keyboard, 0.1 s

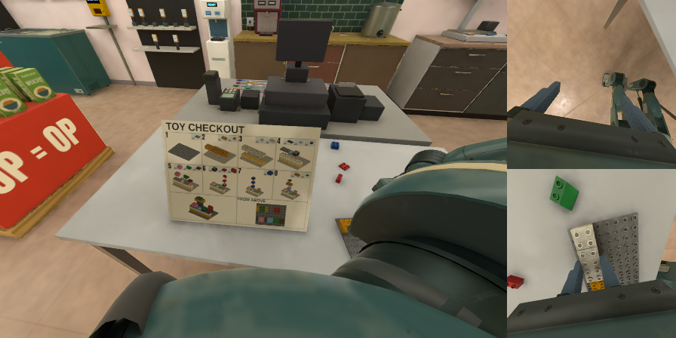R 355 457 256, 1 100 1, 4 1 -100, 31. L -462 255 -69, 0 100 0, 88 0 48, 110. Base. Head -29 45. Camera 502, 0 70 71, 100 0 0

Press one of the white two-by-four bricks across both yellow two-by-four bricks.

R> f5 x31
